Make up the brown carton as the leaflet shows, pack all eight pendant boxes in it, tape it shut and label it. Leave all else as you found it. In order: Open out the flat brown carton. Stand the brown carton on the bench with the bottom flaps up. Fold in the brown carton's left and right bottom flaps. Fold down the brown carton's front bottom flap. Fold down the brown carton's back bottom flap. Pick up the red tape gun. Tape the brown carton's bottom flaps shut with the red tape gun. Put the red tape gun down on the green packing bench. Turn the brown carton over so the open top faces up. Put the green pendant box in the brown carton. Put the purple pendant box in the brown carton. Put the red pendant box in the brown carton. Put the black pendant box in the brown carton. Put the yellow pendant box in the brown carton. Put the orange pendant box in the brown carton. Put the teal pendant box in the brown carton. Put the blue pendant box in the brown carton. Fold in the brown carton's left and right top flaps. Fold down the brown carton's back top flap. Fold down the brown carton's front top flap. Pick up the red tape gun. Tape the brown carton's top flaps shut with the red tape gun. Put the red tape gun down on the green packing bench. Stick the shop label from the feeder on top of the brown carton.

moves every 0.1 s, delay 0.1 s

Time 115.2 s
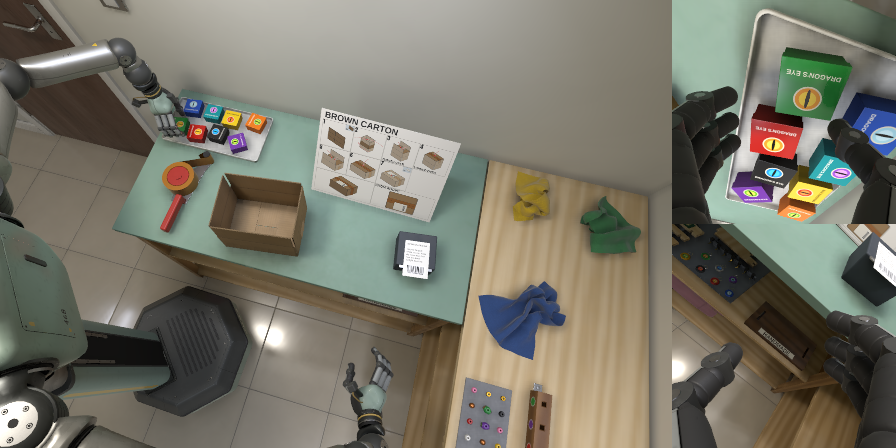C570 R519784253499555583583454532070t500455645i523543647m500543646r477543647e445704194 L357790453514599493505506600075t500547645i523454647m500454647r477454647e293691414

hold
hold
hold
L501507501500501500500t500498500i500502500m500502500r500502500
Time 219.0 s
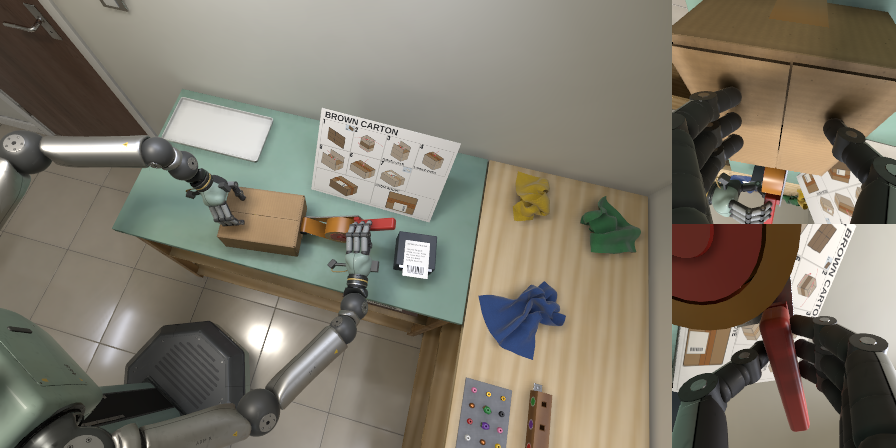C570 R520769346514497599460409503016t500481645i523512645m500515646r477517647e454746224 L423775363541590485513511599070t500544645i523457647m500456647r477456647e321693364

R494475503500499499500 Lt500509500
R489460503498500487500 Lt500509500i500497501
R480450504497500477500
R467454505496500472500 Lt500510500
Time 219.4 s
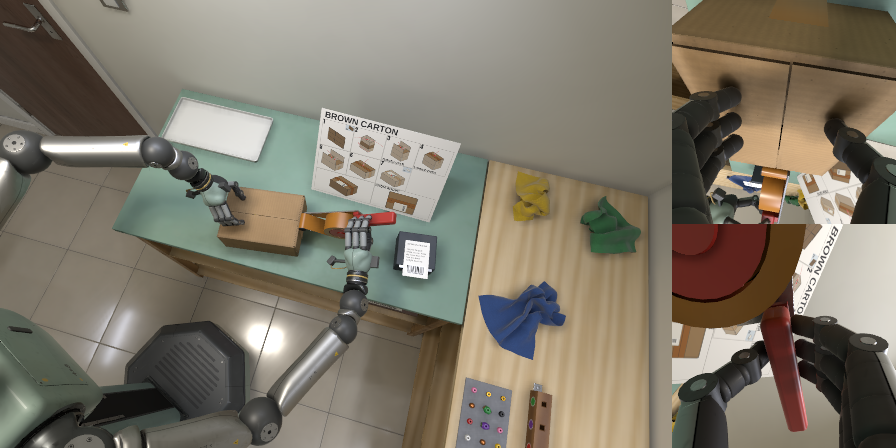C570 R518757347513497599451413504016t500482644i523514645m500515646r477516646e456745219 L424775363541590485513511599070t500544645i523457647m500456647r477456647e321693364

R456460507495499469500 Lt500505500i500499500m500501500r500501500
R452465508496499469500 Lt500498500i500502500m500503500r500503500
R450464509496499468500 Lt500493500i500504500m500505500r500505500
R450465509495500468500 L497507500t500492500r500504500
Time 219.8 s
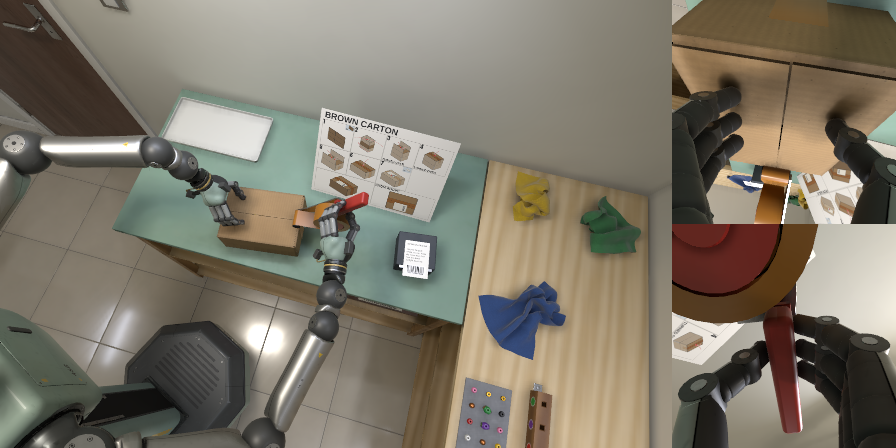C570 R501739350512498599417445509016t500482644i523514645m500515646r477516646e458743209 L424775364541590485513511599070t500545645i523457647m500457647r477457647e321693364

R451468508496500469500 Lt500494500i500504500m500502500r500501500
R451473507496499469500 Lt500497500i500503500m500499500r500499500
R453484507496499472500 Lt500498500r500498500
R457496506497499475500 Lt500499500i500503500m500498500r500497500
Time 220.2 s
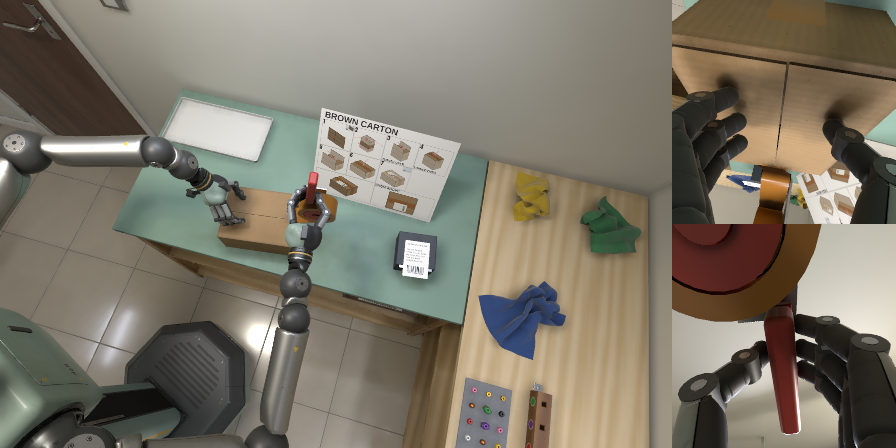C570 R479726353511500599401490511016t500482644i523515646m500515646r477515646e461739206 L424775364541590485513510599065t500543645i523455646m500460647r477460647e321693364

R464506505498500480500i500484494r500482492 Lt500499500i500502500m500498500
R481511503499500489500 Lt500501500
R493510501
Lm500499500
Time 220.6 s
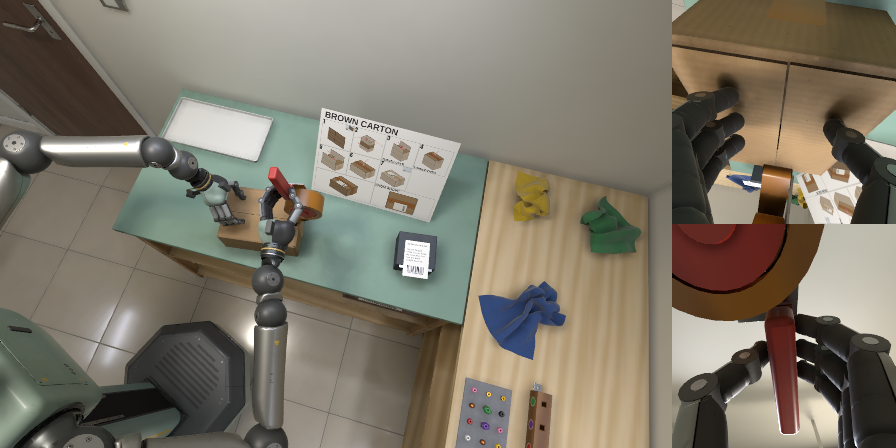C570 R465727355511500599403519511016t500482644i523515646m500515646r477515646e460740208 L424775364542590485513510599067t500544645i523455646m500458647r477458647e321693364

R499508500 Lr500499500
Lm500499500
Li500500501
R500508500498500500500 L500500500500500500500
hold
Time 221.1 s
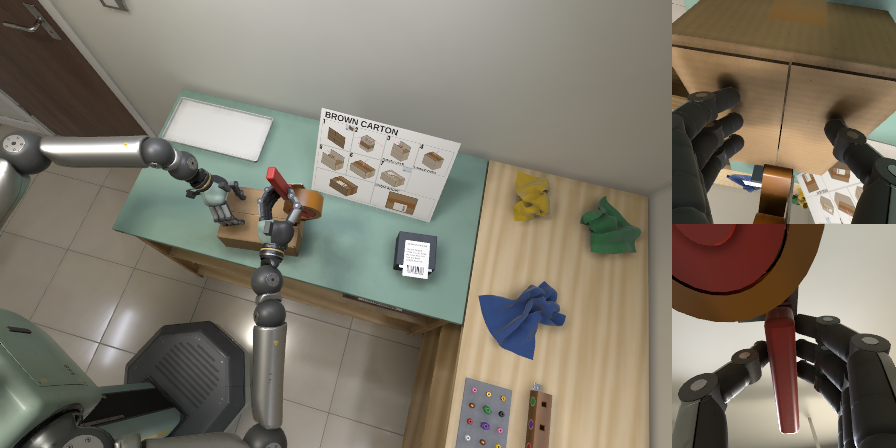C570 R464727355511499599403520511016t500482644i523515646m500515646r477515646e460741208 L424775364542590485513510599069t500544645i523456646m500457647r477457647e321693364

hold
hold
hold
L499499500
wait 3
R493507501498500502500 L498503499500500500500m500499500
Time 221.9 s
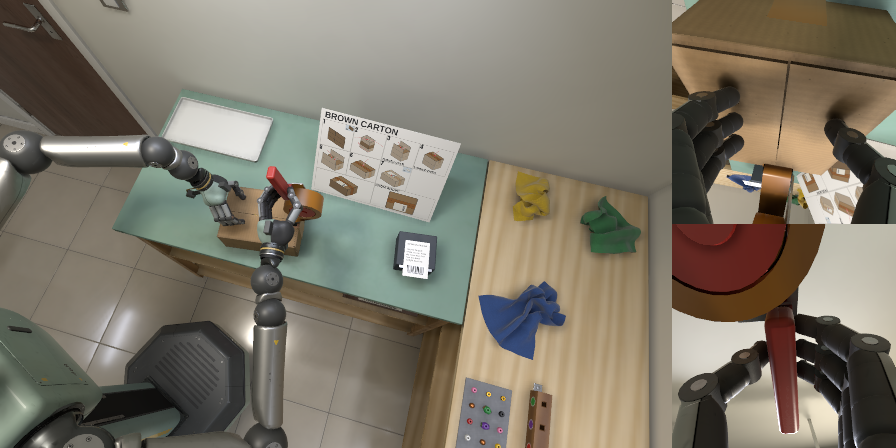C570 R464727355511499599403520511016t500482644i523515646m500515646r477515646e460740208 L424775364542590485513511599069t500544645i523456647m500457647r477457647e321693364

R485507502498500503500 L497506499499500501500t500502500i500499500m500498500r500498500
R477507503 L497507499t500503500i500498500m500497500r500497500
R470506505i500487495r500480492 L495503500t500504500i500497500m500496500r500496500
R467506506 L487486505t500504500
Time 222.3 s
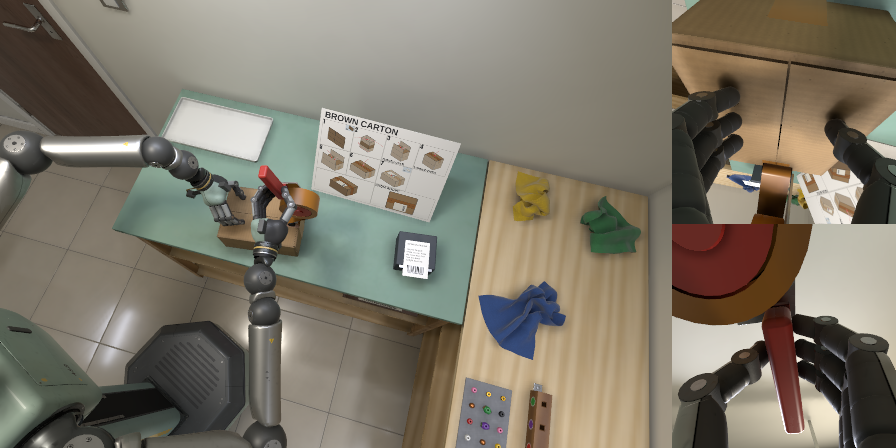C570 R461727356511500599402518511016t500482645i523514645m500515646r477516646e459742209 L424775364541590485513511599070t500545645i523456647m500456647r477456647e321693364

R465506506 L480466513t500504501i500497500
R465506505 L480455521500499499500t500502500i500499500
R465506504 L483458529500498499500
R466506504 L488464536499498500500
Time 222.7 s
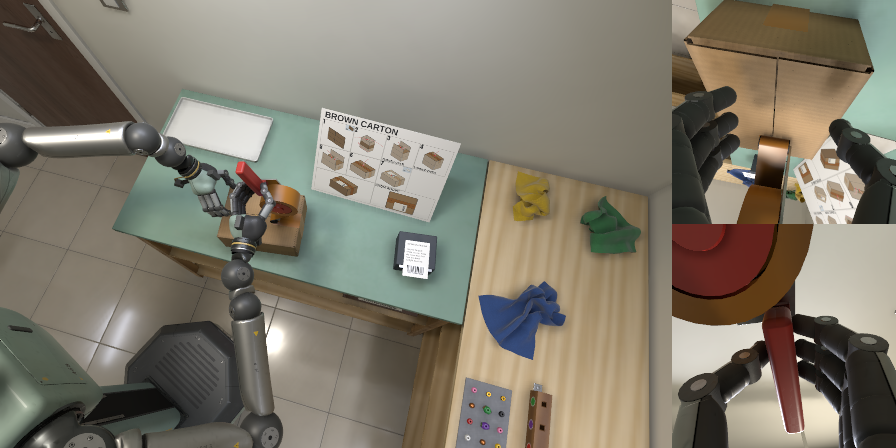C570 R445727359511500599402519511016t500482644i523514646m500515646r477516647e456746214 L417764369541590485512511599078t500549645i523453647m500453647r477453647e314687366

R467507505 L495467540499497500500
R467507505 L507469537500495499500
R467507505 L520469531500494499500
R467506504 L534473517500494499500
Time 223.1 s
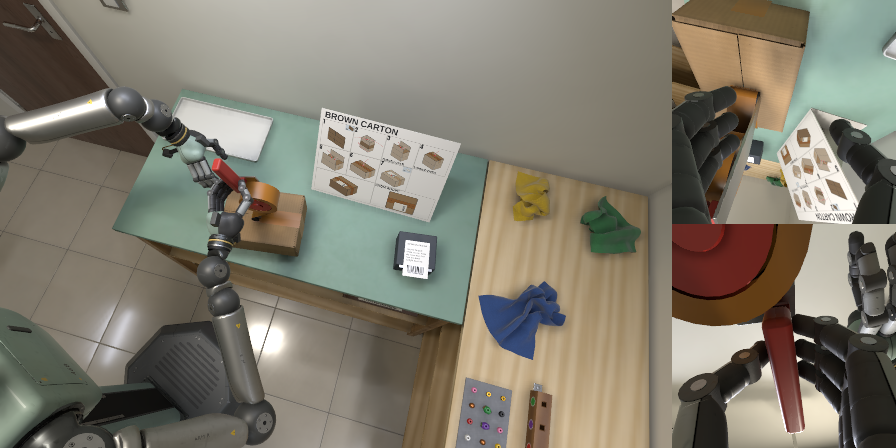C570 R431727361511500599402519511016t500482644i523514646m500515646r477516647e451751220 L415748387543589486507512599078t500549645i523453647m500453647r477453647e316680364

R468506504 L542478506501494499500
R471507504 L529488501
R474507503 L509495500
R475507503
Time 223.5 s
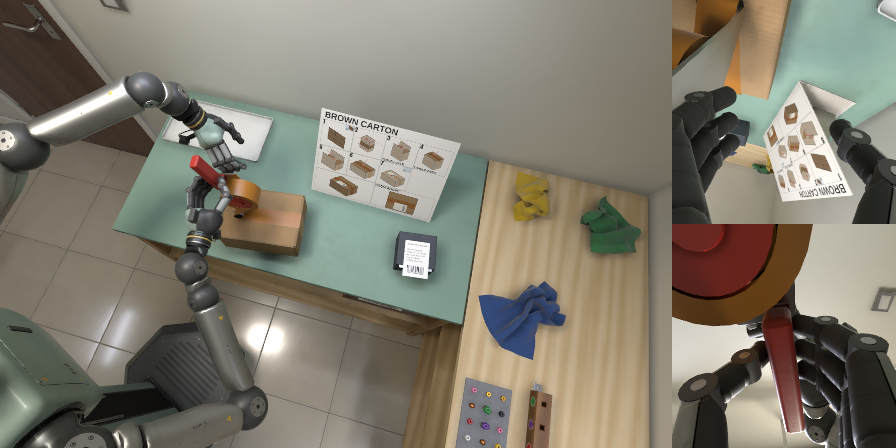C570 R418727363511500599402518511016t500482644i523514646m500515646r477516647e445756227 L430739392545589490500511599078t500549645i523453647m500453647r477453647e334675356

R474506504499500500500
R464502506498500491500r500479490e486503523
R452500508496500481500e483499534 L504502496
R446507508495500475500e478499537 L522507483500498499500
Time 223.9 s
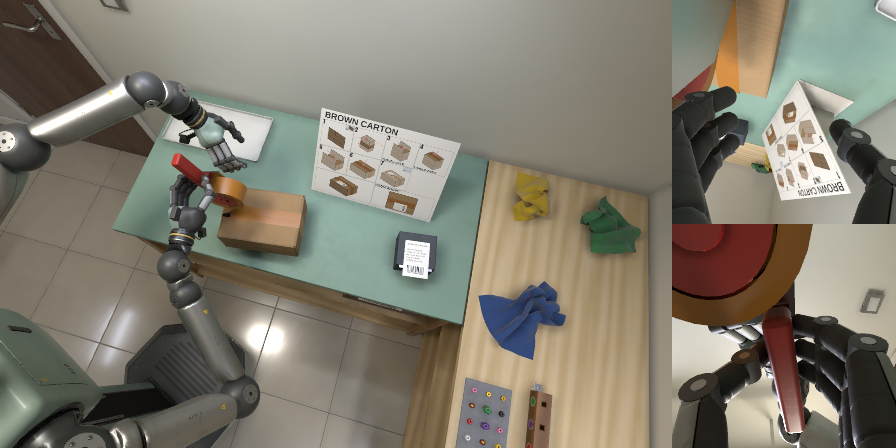C570 R406727364512501599404525511016t500482644i523514646m500515646r477516646e439758233 L430739392545589490500511599078t500549645i523453647m500453647r477453647e334675356

R447515507496500472500i500484494r500482492e476499535 L541512469500497499500
R447523505496499469500 L551516460501497499500
R452526504496500468500 L549519459501497499500
R453529505496500468500 L538528459500497499500
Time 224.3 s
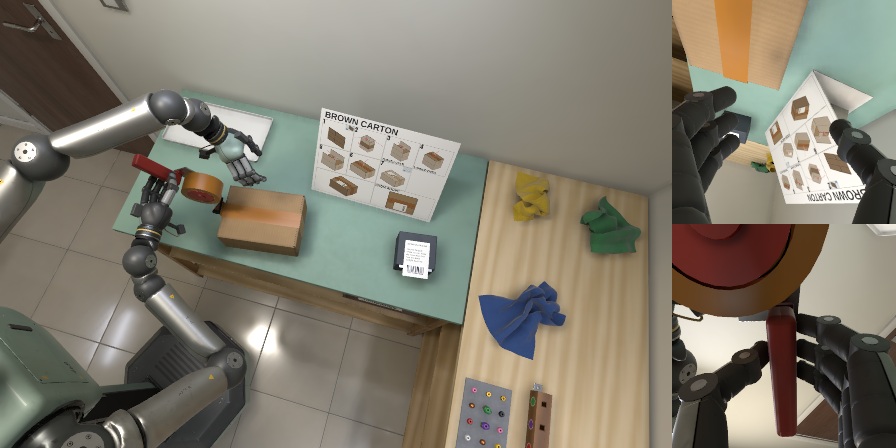C570 R383734369512503599422562507016t500482644i523516646m500515646r477514646e429758249 L445744381547588492497511599078t500549645i523453647m500453647r477453647e346679350

R453532506496500468500 L527539458
R466537504496500472500 L514544464
R476542502496500475500 L507545468
R483544501496500476500i500482493r500483493 L502536479e500520500
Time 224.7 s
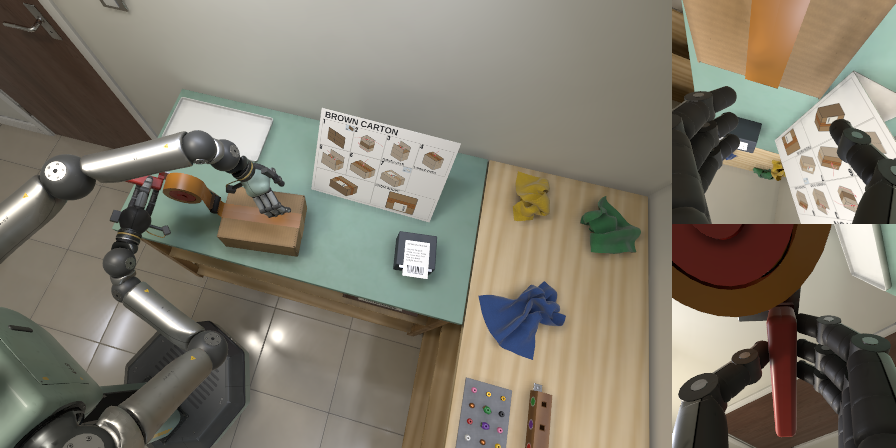C570 R364749371514503599457590503016t500482644i523516647m500515646r477514646e416758258 L459760364547588493494511599078t500549645i523453647m500453647r477453647e354689345

R484543501496499477500 L501526488e502513498
R485543500497499478500 L499521495
R486542500497500479500 L499520497
R497526499498500486500 L498512499
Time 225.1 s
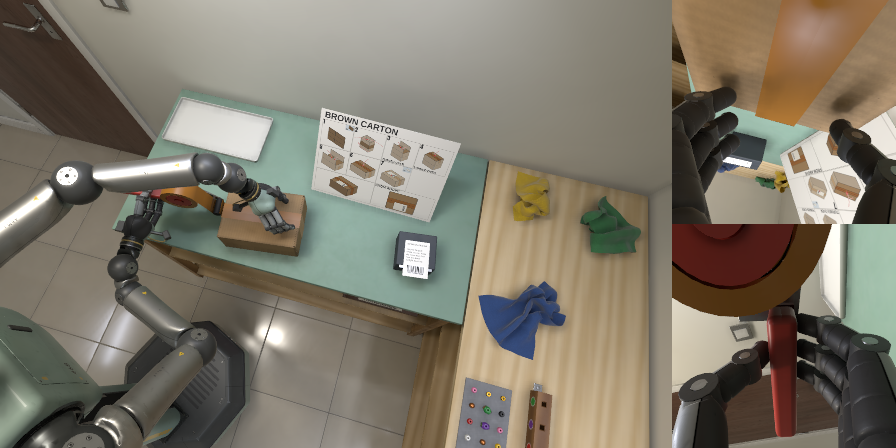C570 R357770372515504599490599498016t500482644i523516647m500515646r477514646e408760260 L460774358548588493494511599078t500549645i523453647m500453647r477453647e354696345

R509509498
R513502497499500497500
R510499498499500495500 Lt500500501
R506499499498500494500
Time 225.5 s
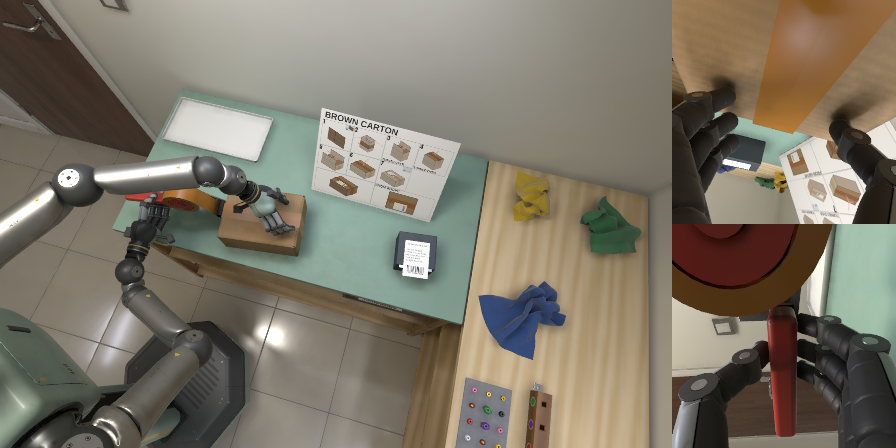C570 R358777372515503599502600496016t500482644i523517647m500515646r477514646e407761259 L460775358548587493494511599077t500549644i523453646m500453647r477453647e354697345

R507499499498500494500
Ri500480492r500485494
R507499499500501497500
R506499499
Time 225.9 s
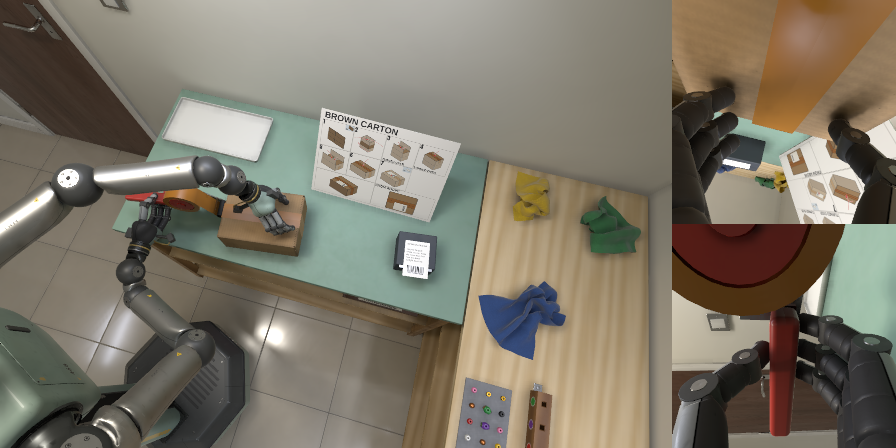C570 R358777371514505599508600494016t500482644i523518647m500515646r477513645e409760259 L460775359548587494494510599077t500548645i523452646m500453647r477453647e354697345

Lt500501501i500502501
hold
Lt500502500
L498507499i500502500
R505502499
R505505499
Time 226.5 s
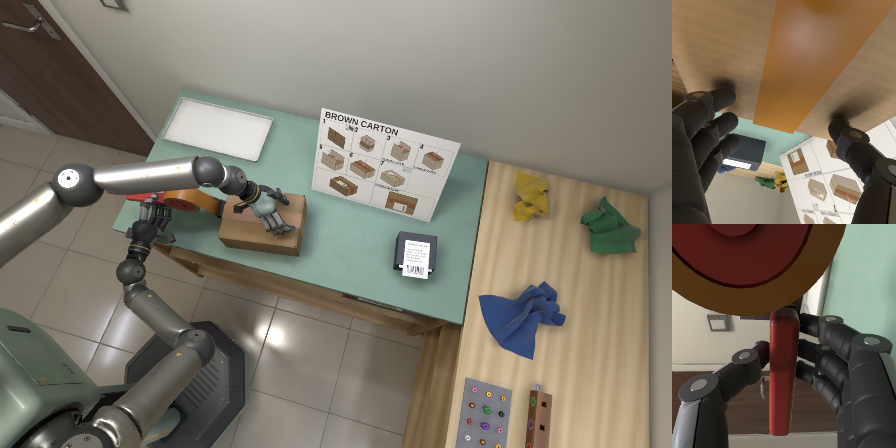C570 R359777371515504599508599494016t500482644i523518647m500515646r477513646e409760259 L460775358548587493495511599077t500548645i523452647m500453647r477453647e354697345

R505508499
R506509499 Lt500502500
R506507499500501499500
R505501500501501501500
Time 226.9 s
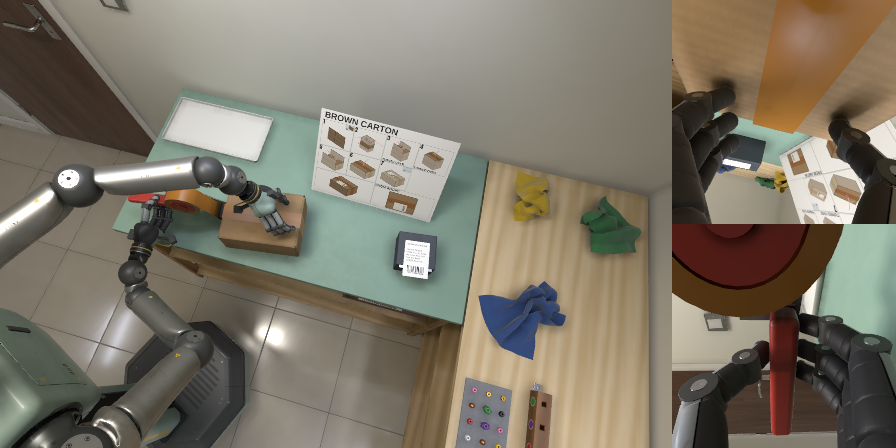C570 R359781371515504599509599494016t500482644i523518647m500515646r477513646e408761258 L460775358548587493495510599077t500548645i523452647m500453647r477453647e354697345

R499488501502501511500e500499502 Li500503500
R493475501503500522500i500479491e499499502
R490464501504500527500e500500501
R493457500505500528500e501500500 Lt500502500
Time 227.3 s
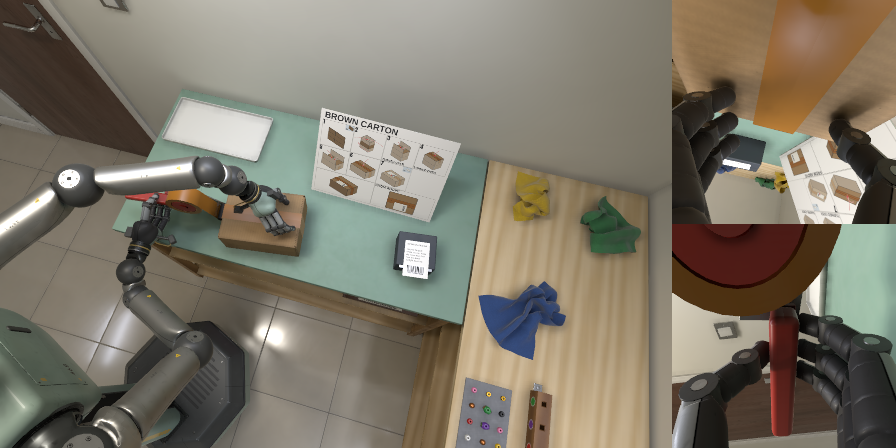C570 R358776372515504599491600497016t500482644i523518647m500515646r477514646e407762258 L460775358548587494494510599077t500549645i523453646m500453647r477453647e354697345

R496453500505500528500e502499500 Li500503501
R499452500504500527500e501499501
R499451500504500527500e498499502
R499454500505500525500e496499503
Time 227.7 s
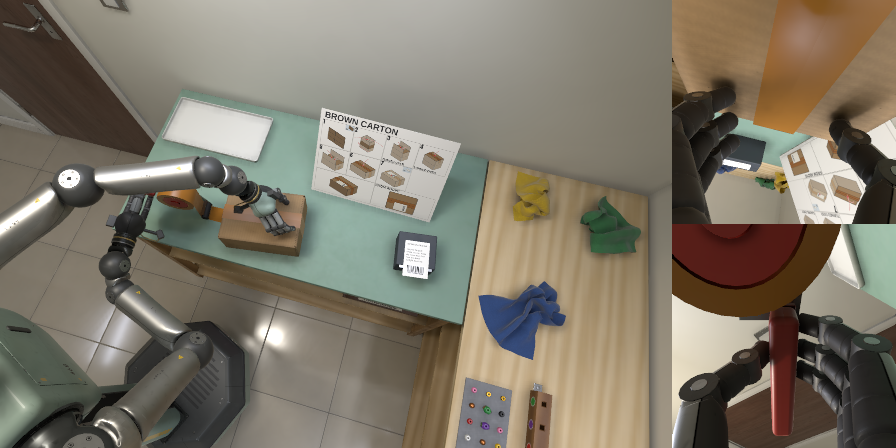C570 R356757372513504599449586503016t500482644i523517647m500515646r477514646e407762258 L460775358548587493495511599078t500549645i523453646m500453647r477453647e354697345

R499471500503500515500e496499503 Lt500502501
Re499500502
hold
R501499499
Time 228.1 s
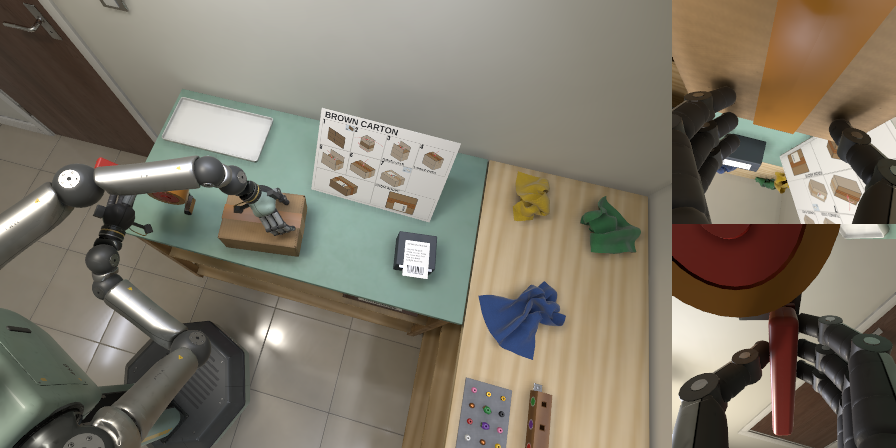C570 R355744372513504599429570506016t500482644i523517647m500515646r477514646e405762259 L460775358548587493495511599078t500549645i523453647m500453647r477453647e354697345

L498505499t500504500i500501501m500498500r500498500
L498494499t500506500i500499501m500497500r500497500
L498479499t500506500
L499462499t500503500i500498500
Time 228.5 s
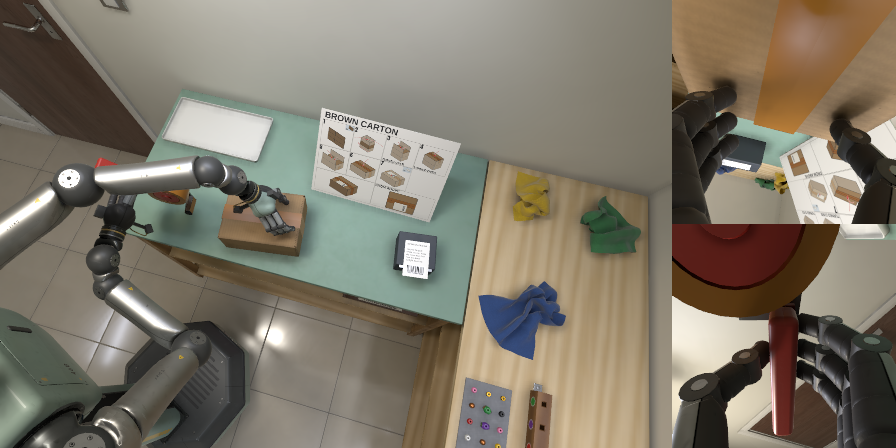C570 R356745372513504599429570506016t500482644i523517647m500515646r477514646e406762259 L460775358547588493494511599081t500551645i523453647m500452647r477452647e354696345

L498453498t500499500i500498499
L498448497500500501500
L499448500500499501500
L498467510501495501500
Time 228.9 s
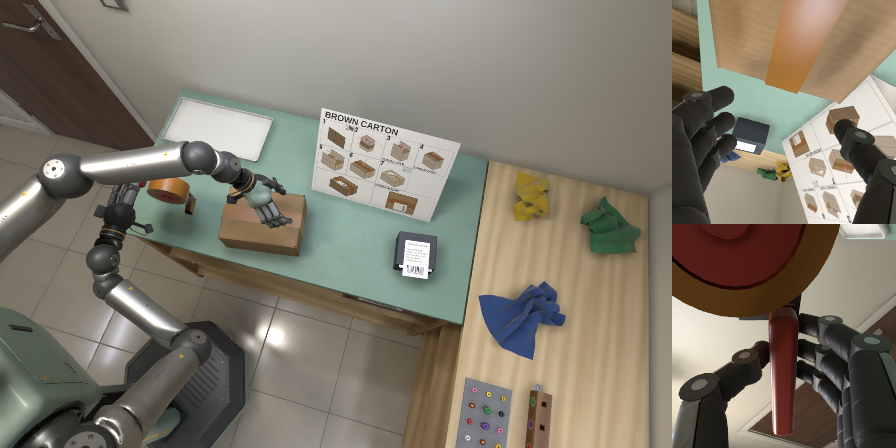C570 R355744373513504599429570507016t500482644i523517647m500515646r477514646e406762259 L460756359547588493494511599084t500553645i523451647m500450647r477450647e353686345

L495487522501491502500
L491495533500490501500
L489495537499490499500
L490494533498492498500
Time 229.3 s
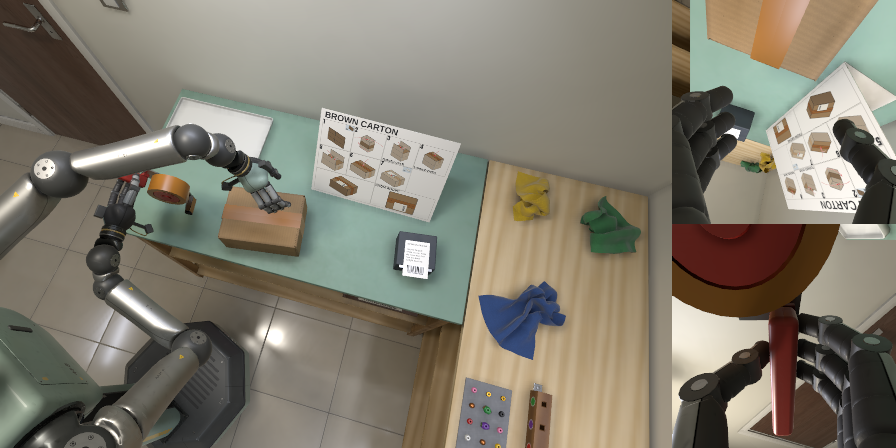C570 R356745372513504599429570507016t500482644i523517647m500515646r477514646e406762259 L458746368546589498483510598084t500552645i523450647m500450647r477450647e354681343

L494493524498495498500
L497495512
L499498501
hold
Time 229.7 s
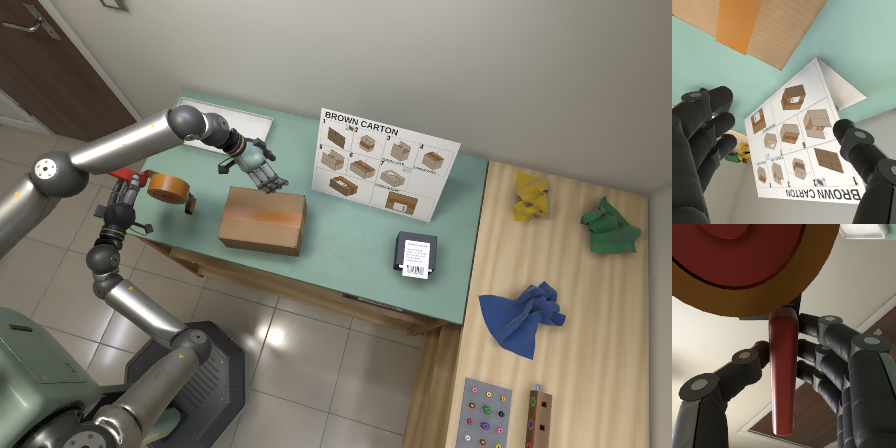C570 R355745373513504599429570506016t500482644i523517647m500515646r477514646e406762259 L455744380548587500475514596084t500552645i523450647m500450647r477450647e354681343

hold
hold
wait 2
L499500496
hold
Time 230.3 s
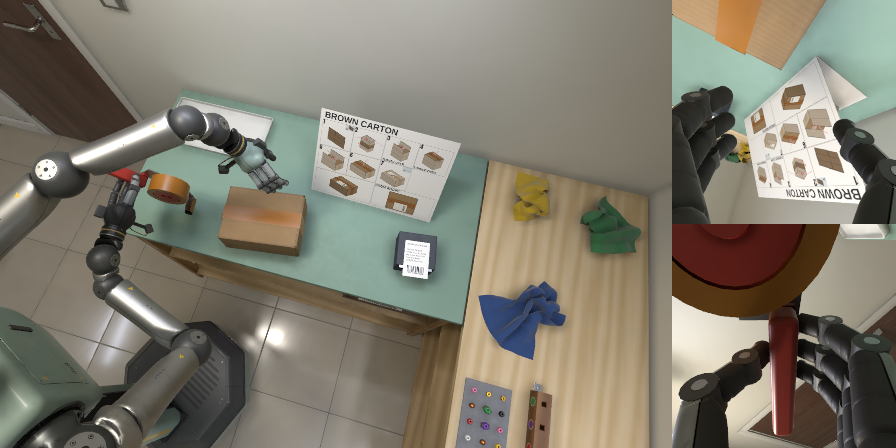C570 R355745373513504599429570506016t500482644i523517647m500515646r477514646e406762259 L455744380548587500475513596084t500552645i523450647m500450647r477450647e354681343

hold
L498499497
hold
B500500503
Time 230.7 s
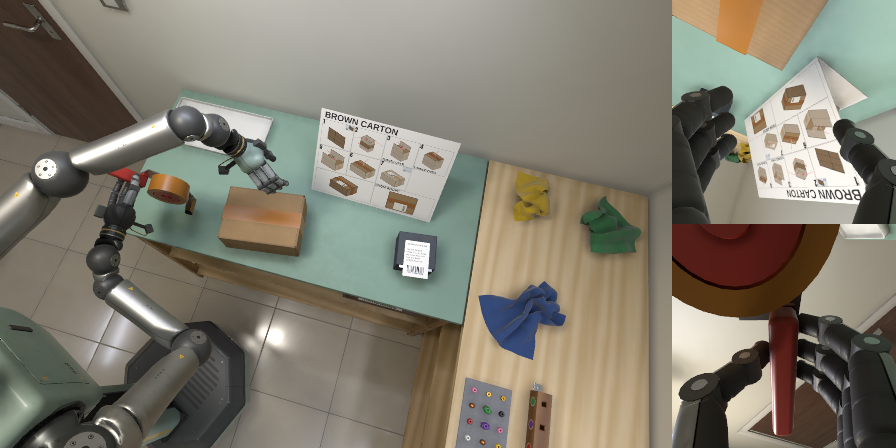C570 R355745373513504599429570507016t500482644i523517647m500515646r477514646e406762259 L455744380548587500475513596084t500552645i523450647m500450647r477450647e354681343

B502501511
B504503522
B506504533
L497500500500500499500 B508506544
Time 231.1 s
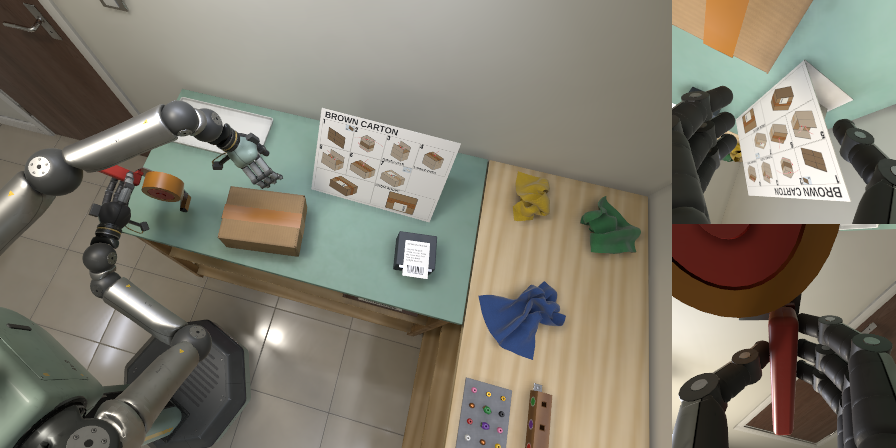C570 R349744374508503600429570503016t500482644i523517646m500515646r477514646e405762263 L449744386548588503471513595084t500552645i523450647m500450647r477450647e350681345

B509507553
Rt500530484i500479490m500481491r500486494 B510508561
L498498498 B511509568
B512510573
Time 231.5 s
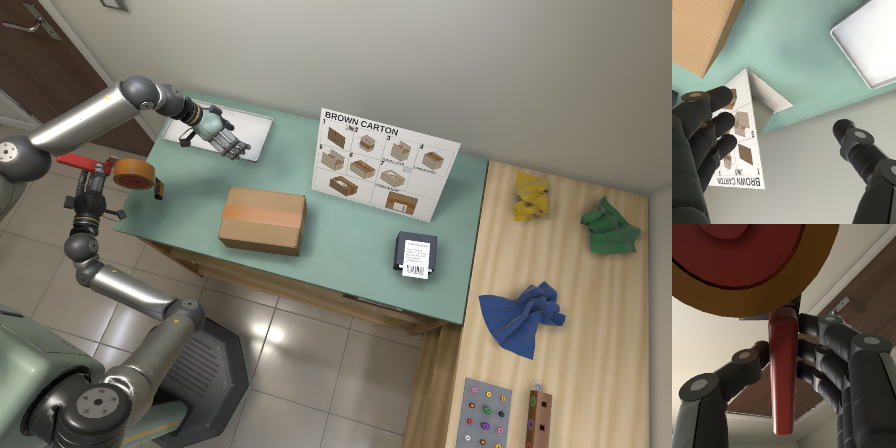C570 R324745382491503600429570491016t500482644i523517646m500515646r477514646e399762279 L420744410548587511455513588084t500552645i523450647m500450647r477450647e331681352

B513509574
B513510576
B512510575
B512509572
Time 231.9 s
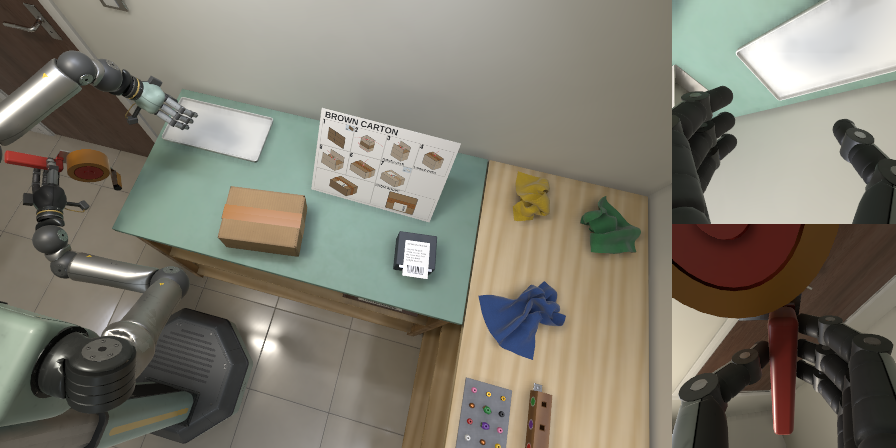C570 R289745384468503595433570475016t500482644i523517646m500515646r477514646e385762301 L376744434544587522436513576084t500552645i523450647m500450647r477450647e303681357

B511509569
B510508563
B509507554
B508506547
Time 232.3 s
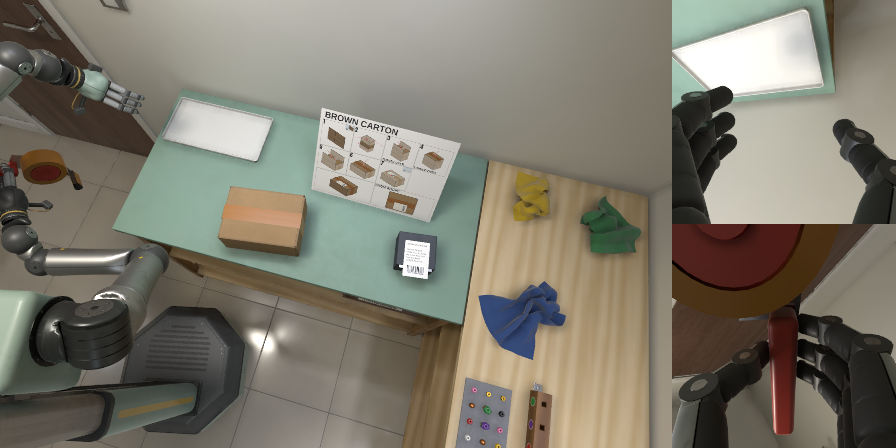C570 R258745378450504586440570462016t500482644i523517646m500515646r477514646e369762317 L333744445539587530422514561084t500552645i523450647m500450647r477450647e277681355

B506504536
B504503525
B503502512
hold
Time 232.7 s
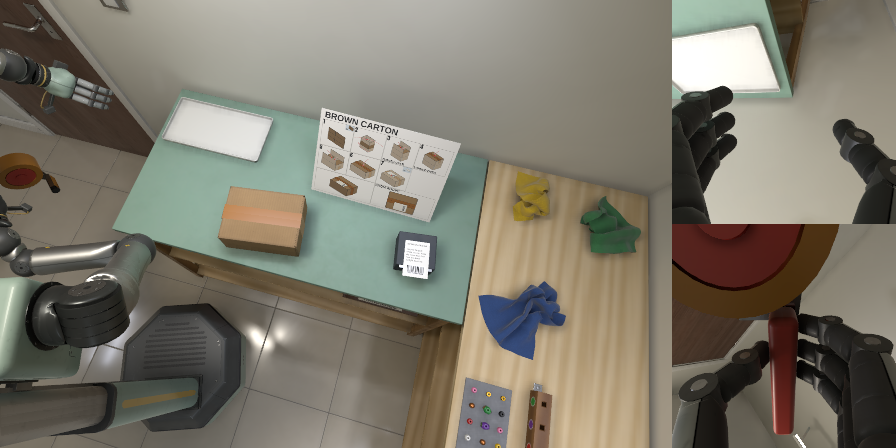C570 R244745373441504581444570456016t500482644i523517646m500515646r477514646e359762325 L312744447536587534416514553084t500552645i523450647m500450647r477450647e263681351

hold
hold
hold
hold
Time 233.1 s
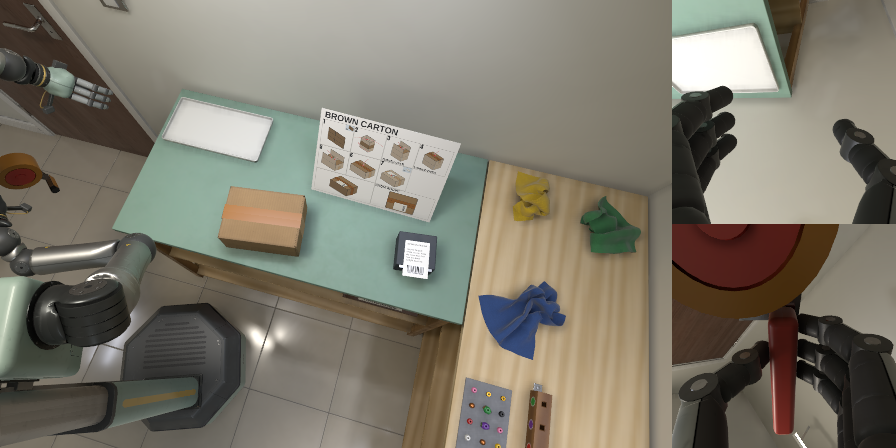C570 R244745374441504581444570456016t500482644i523517646m500515646r477514646e359762325 L313744447535587534416513553084t500552645i523450647m500450647r477450647e262681351

R517496508498499501500
R535494518496497502500
R550493526495497503500
R557493528494497503500
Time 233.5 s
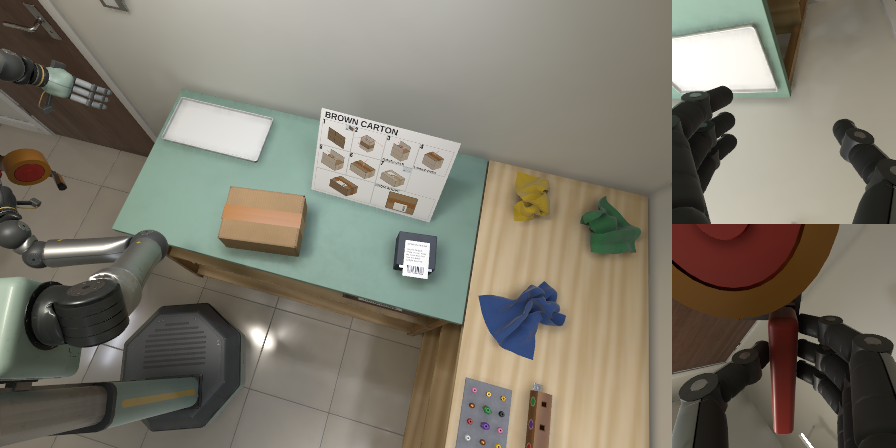C570 R254744379439506579443566451016t500482644i523517646m500515646r477514646e367762328 L312744447536587534416513553084t500552645i523450647m500450647r477450647e262681351

R557493528493497503500
R556492528493498504500
R555493527493498504500e564480502
R556493528493498503500e564474500
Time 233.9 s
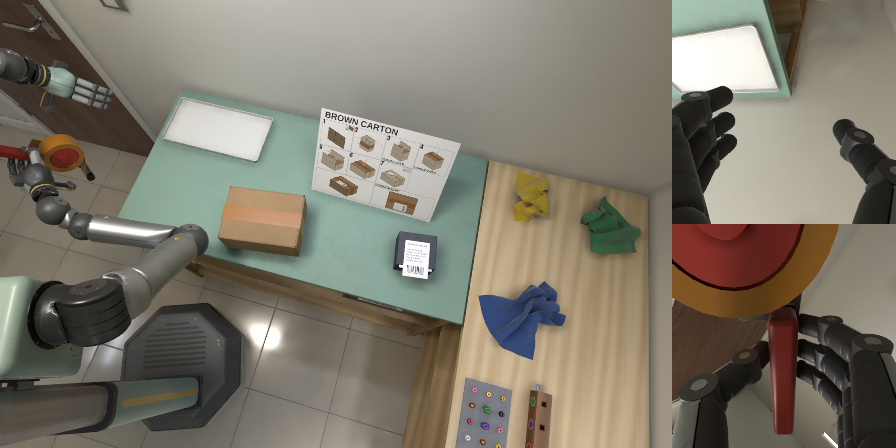C570 R279741392435511576441556442016t500482644i523517646m500515646r477514646e396759331 L313744447535587534416513553084t500552645i523450647m500450647r477450647e262681351

R556493528493498503500e557472497
R556493528492498503500e552469496
R556494528492498503500e547468494 L500499497
R555494528492498503500e541468492
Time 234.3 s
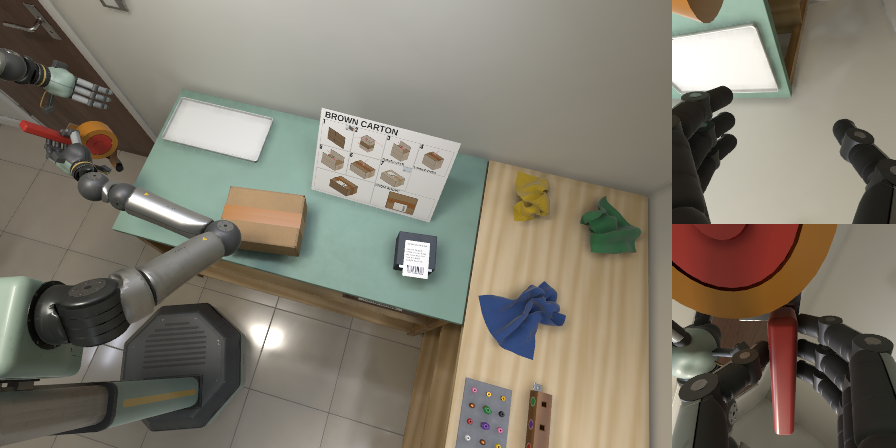C570 R303739405432516572440546434016t500482644i523517646m500515646r477514646e423747329 L313744447535587534416513553084t500552645i523450647m500450647r477450647e262681351

R556493529492498503500
R555493527492498502500
R555493528492499502500
R555493528492499502500
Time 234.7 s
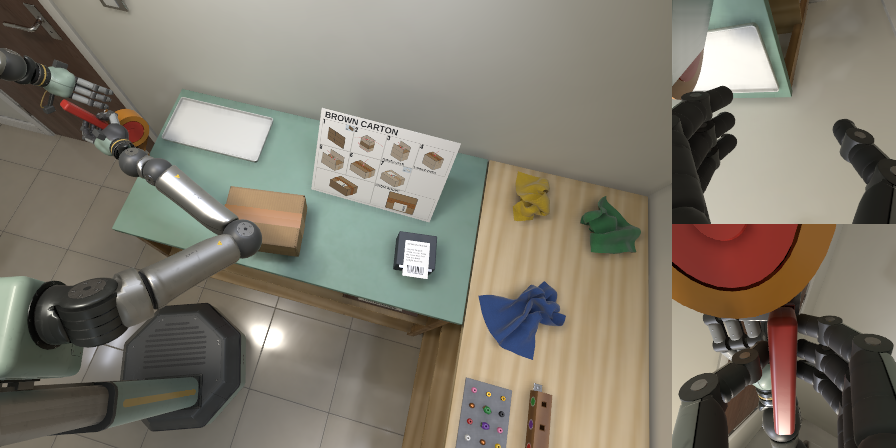C570 R328737417429522567441534427016t500482644i523517646m500515646r477514646e439733325 L313744447535587534416513553084t500552645i523450647m500450647r477450647e262681351

R554493528492499502500
R556493528492499502500
R555493527492499503500
R552494526492499502500
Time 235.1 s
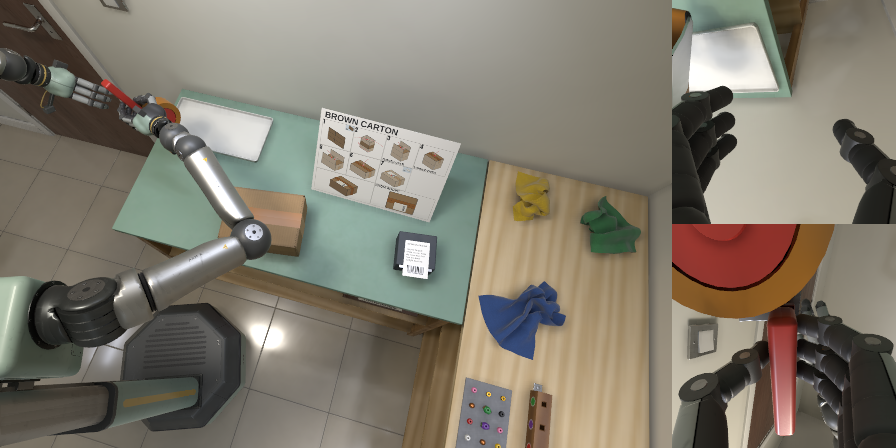C570 R353735430427527563441522422016t500482644i523517646m500515646r477514646e447724321 L313744447535587534416513553084t500552645i523450647m500450647r477450647e262681351

R545494523493500501500
R533495516495500501500
R518496508497500500500
hold
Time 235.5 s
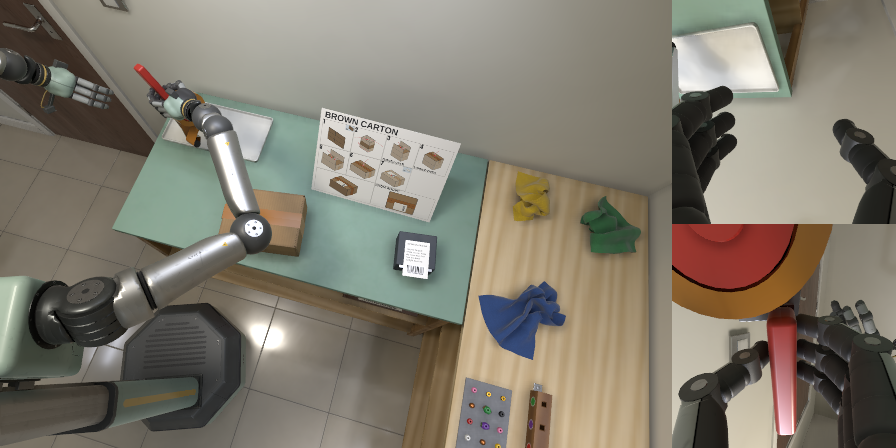C570 R371734440426531559441512420016t500482644i523516646m500515646r477514646e448719323 L313744448535587534416513553084t500552645i523450647m500450647r477450647e262681351

hold
hold
R501512497494499498500
R504526495489497496500
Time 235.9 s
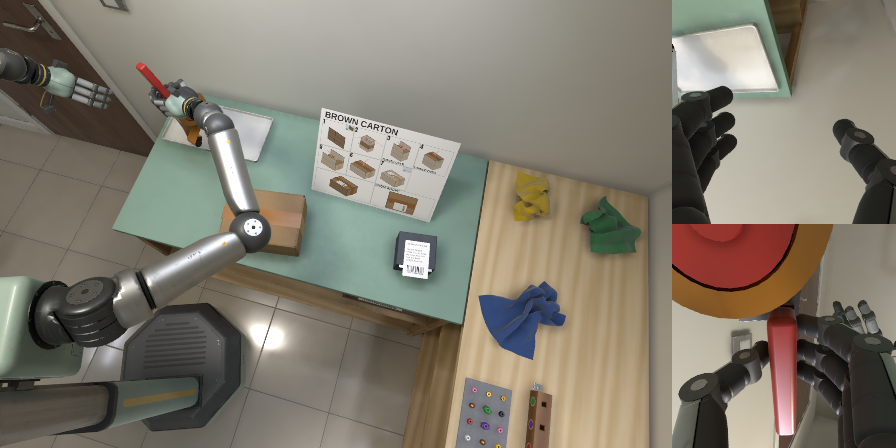C570 R371735440426532559441511420016t500482644i523516646m500515646r477514646e448718324 L313744447535587534416513553084t500552645i523450647m500450647r477450647e262681351

R502531496489495493500
R499533498492493491500
R498533499493492490500
R496532498493490489500
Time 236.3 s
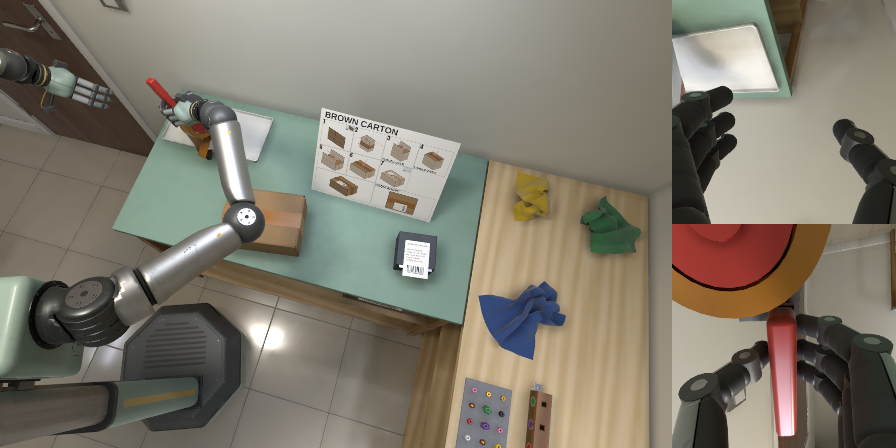C570 R373750439425548546449504414016t500482644i523516646m500515646r477514646e444717329 L313744448535587534416513553084t500552645i523450647m500450647r477450647e262681351

R486522495495481489500
R475510489497473490500
R471504485498470490500
R472505482498472490500
